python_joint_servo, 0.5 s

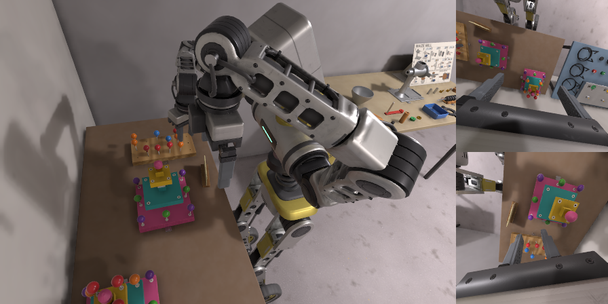R joints 106 44 -84 123 106 -102 144, 339 -152 340, 4 -7 -100, 89 45 1, 36. L joints 166 30 -130 78 148 -112 37, 345 209 606, 0 0 -100, 0 100 0, 110. Torso joints 464. Base. Camera 451 530 962, -27 -65 -71, -95 29 9
right.servo_j([1.847, 0.771, -1.459, 2.153, 1.854, -1.773, 2.513])
right.gripper.move(0.036)
left.servo_j([2.890, 0.518, -2.271, 1.369, 2.577, -1.950, 0.638])
left.gripper.move(0.110)
torso.move(0.464)
base.move(0.000, 0.000, 0.000)

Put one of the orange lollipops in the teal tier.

right.servo_j([1.765, 1.259, -1.419, 2.340, 1.788, -1.807, 2.062])
left.servo_j([2.889, 0.517, -2.271, 1.368, 2.576, -1.950, 0.637])
